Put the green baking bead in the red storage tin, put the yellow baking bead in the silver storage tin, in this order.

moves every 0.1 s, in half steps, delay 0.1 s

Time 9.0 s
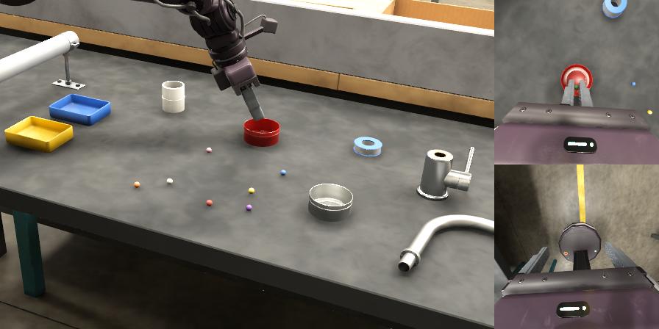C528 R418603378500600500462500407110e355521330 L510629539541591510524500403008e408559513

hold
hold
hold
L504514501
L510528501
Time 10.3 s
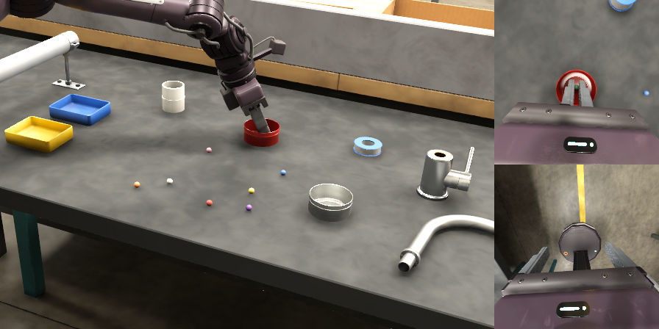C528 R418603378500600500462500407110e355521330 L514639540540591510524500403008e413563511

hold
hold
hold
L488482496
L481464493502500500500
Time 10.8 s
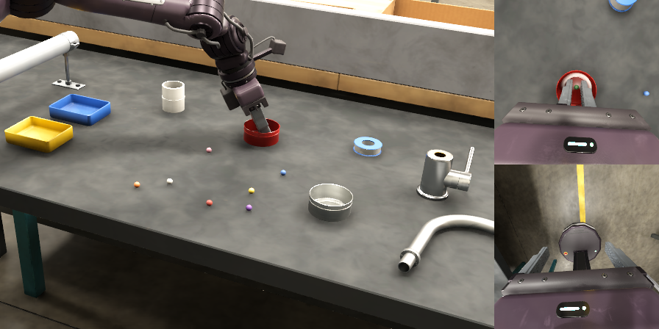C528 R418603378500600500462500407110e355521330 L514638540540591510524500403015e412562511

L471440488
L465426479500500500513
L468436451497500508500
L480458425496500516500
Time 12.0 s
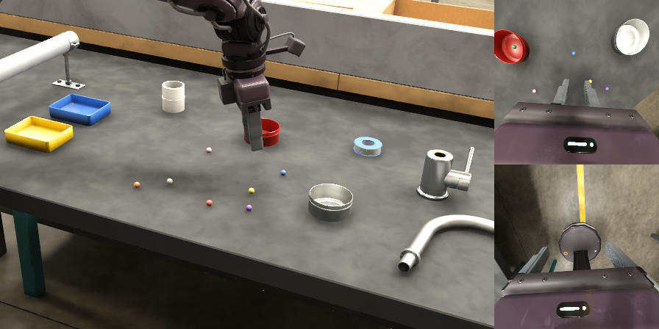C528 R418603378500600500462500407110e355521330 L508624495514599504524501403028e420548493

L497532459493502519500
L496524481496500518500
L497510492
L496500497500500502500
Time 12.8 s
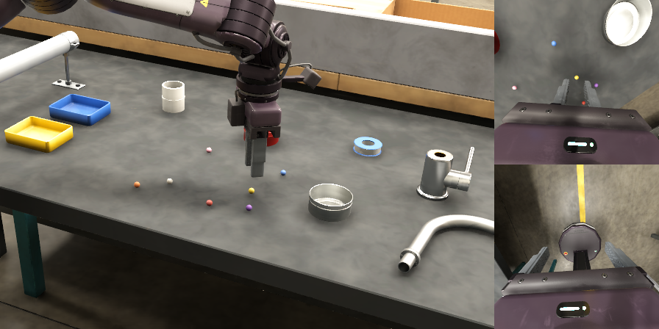C528 R418603378500600500462500407110e355521330 L508630487500600501524500403028e430552480

L494536501
L496534499
L496526499
L496516499
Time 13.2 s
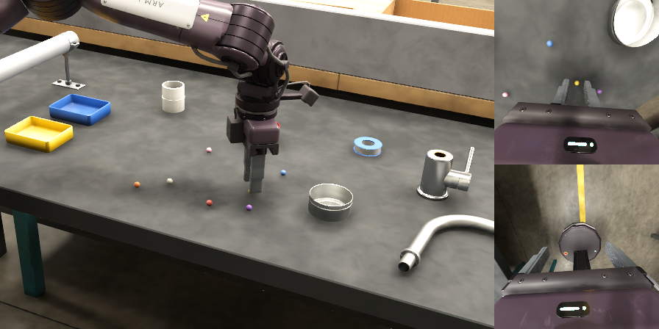C528 R418603378500600500462500407110e355521330 L507639487500600500524500403028e430556484

hold
hold
L496498497500500500495
hold
hold
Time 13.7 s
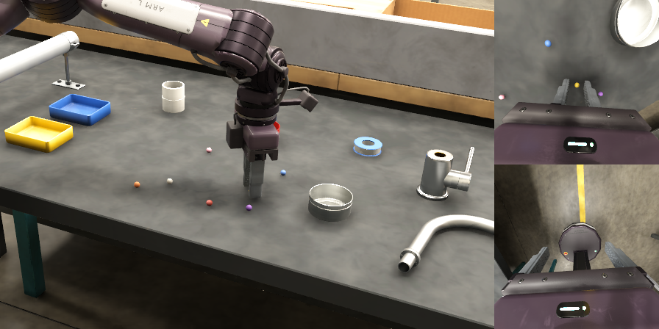C528 R418603378500600500462500407110e355521330 L507640487500600500524500403028e431556484

hold
L496496499500500500495
hold
L496498499500500500495
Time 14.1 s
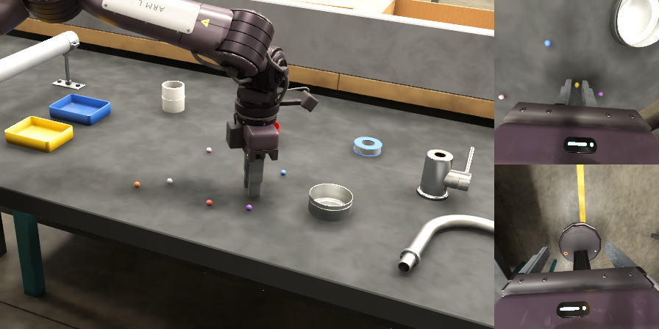C528 R418603378500600500462500407110e355521330 L507640487500600500524500403019e431556484

hold
L498498500500500498496
hold
L496498497500500500497
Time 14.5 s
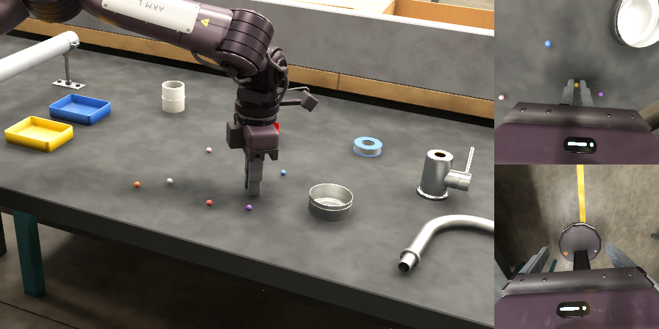C528 R418603378500600500462500407110e355521330 L508640487500600500524500403010e431556484

hold
hold
L496496499
L496496499500500500497
L496498499
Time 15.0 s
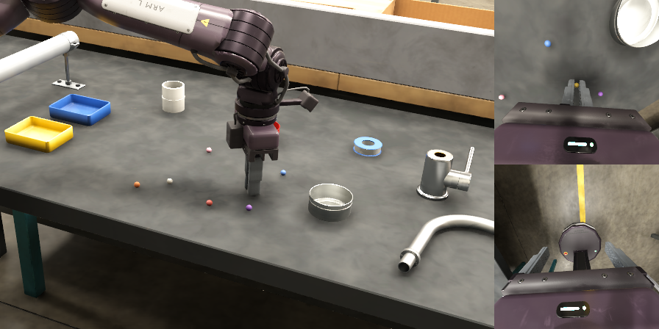C528 R418603378500600500462500407110e355521330 L507640487500600500524500403008e431556484

hold
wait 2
L496484499
L496468497500500498500
L499444496504502486500
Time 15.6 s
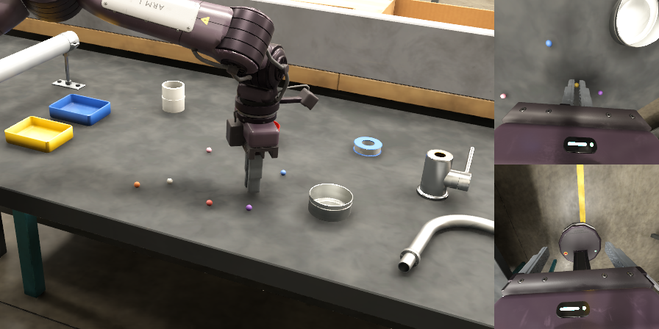C528 R418603378500600500462500407110e355521330 L507638487500600500524500403008e430556484

L505428495507502477500
L530432486506502473500
L558450476506502473500
L579476466508502473500
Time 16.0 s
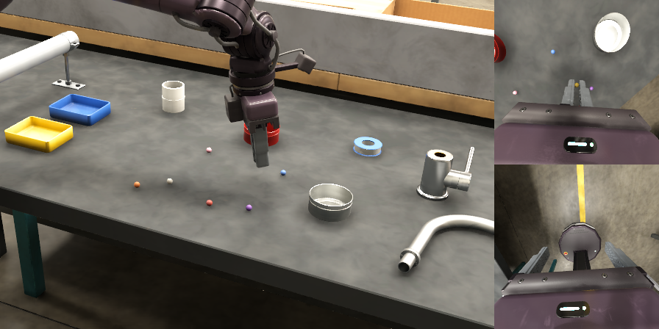C528 R418603378500600500462500407110e355521330 L512625485517598503522499402008e424549488

L586496463508502471500
L575510466506504471500
L560516472506504471500
L539520483506502471500
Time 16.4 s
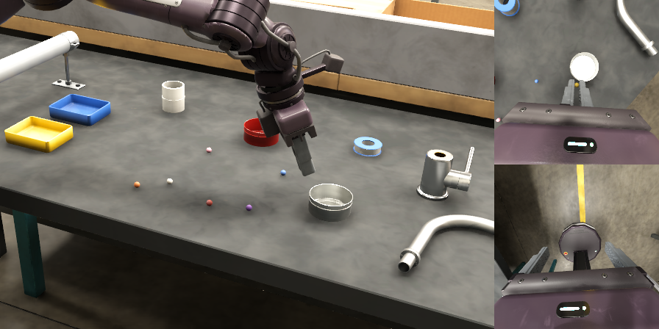C528 R418603378500600500462500407110e356521330 L530625477537592508520500402008e428551483

L519518493504502470500
L505510497503502480500
L498500498
hold
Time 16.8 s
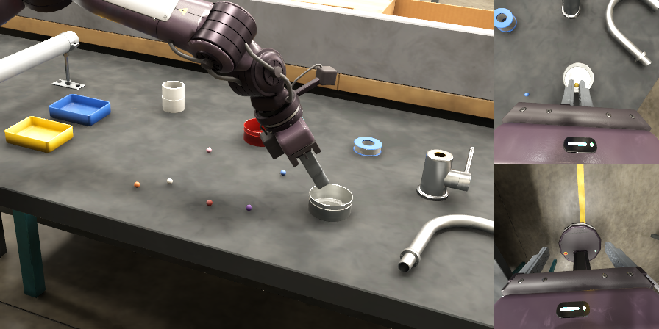C528 R418603378500600500462500407110e355521330 L535628476552585510519500402008e427553489

hold
hold
L496498499
L498502500
L504512499
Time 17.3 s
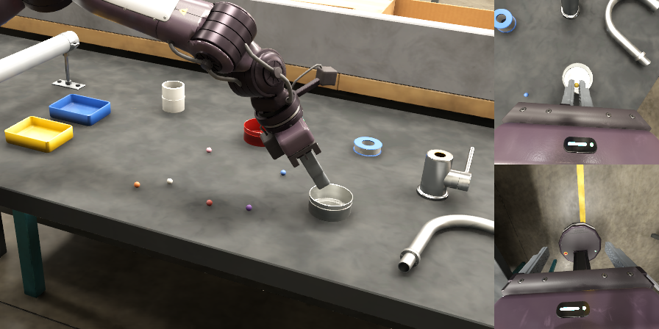C528 R418603378500600500462500407110e355521330 L535628476552585510519500402008e427553489

L512522498
L518530498
L518532502
L514526504
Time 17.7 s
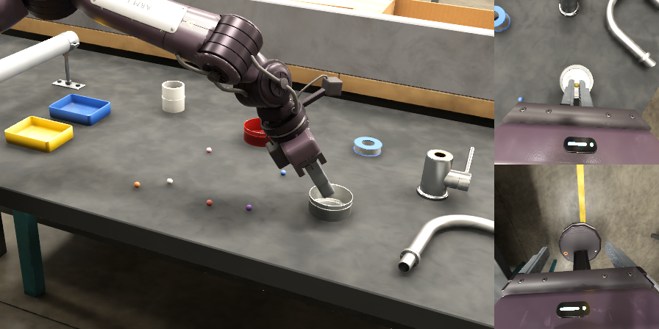C528 R418603378500600500462500407110e355521330 L538633476552585510519500402008e430556486

L510516501
L504510501
L500504500498500500508
L498500500
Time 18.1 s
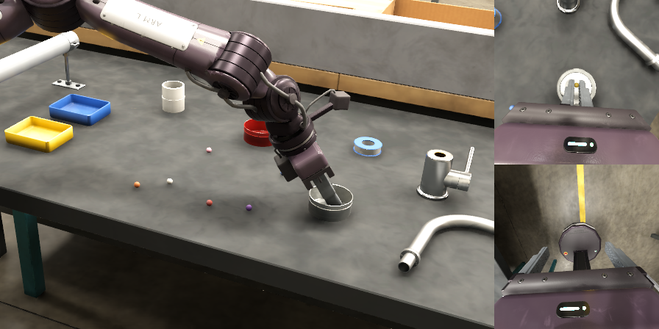C528 R418603378500600500462500407110e355521330 L541638476552585510519500402008e432560484

hold
hold
hold
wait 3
L490486499502500498500
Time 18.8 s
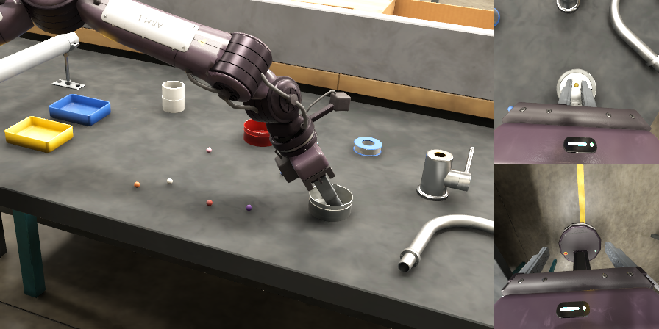C528 R418603378500600500462500407110e355521330 L541639476552585509519499402016e432560484

L480470495
L467450493
L457434492500500500540e474460515
L453424492500500502540
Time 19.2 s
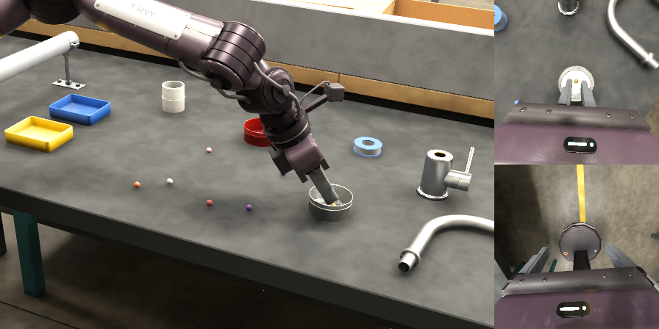C528 R418603378500600500462500407110e355521330 L537633476553584510519500402016e429556487

L453422490500500502540
L457432490500500500540
L463442493500500500540
L473458494500500500534
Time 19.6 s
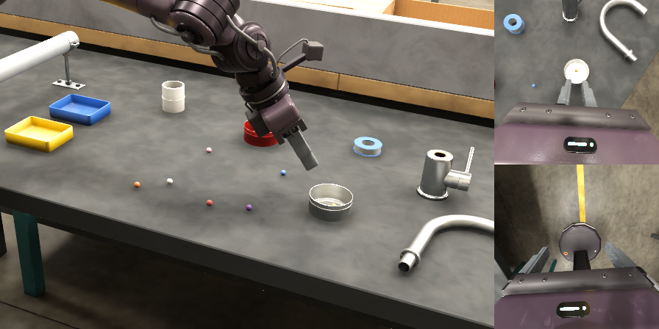C528 R418603378500600500462500407110e355521330 L527616474553584510518500402033e419546493

L482474496
L490488497
hold
hold
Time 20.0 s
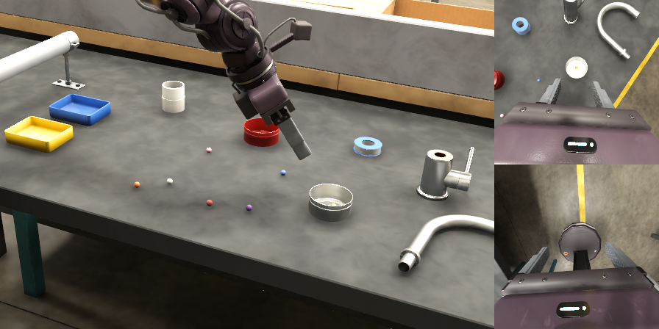C528 R418603378500600500462500407110e355521330 L524611473553584510519500402060e418545494

L498496500
hold
hold
hold
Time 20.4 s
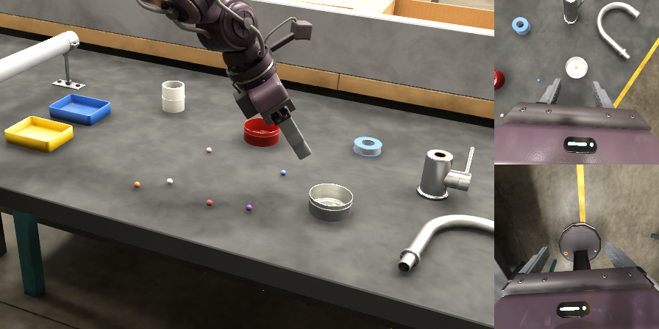C528 R418603378500600500462500407110e355521330 L524611473553585510519500402060e418545494

hold
hold
hold
hold
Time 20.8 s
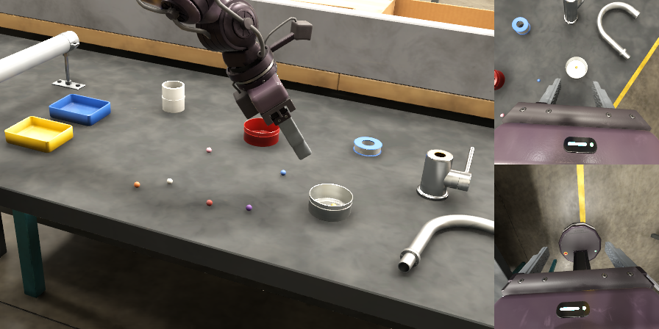C528 R418603378500600500462500407110e355521330 L524611473552585510519500402060e418545494

hold
hold
hold
hold
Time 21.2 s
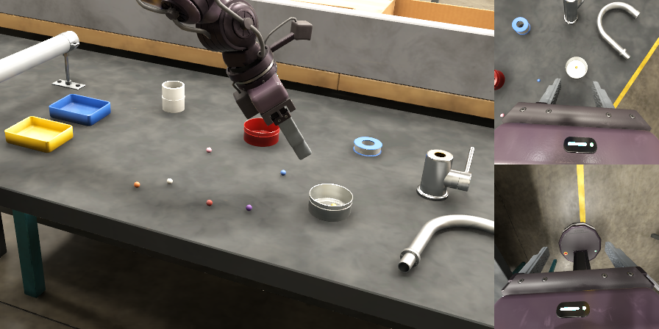C528 R418603378500600500462500407110e355521330 L524611473553585510519500402060e418545494

done
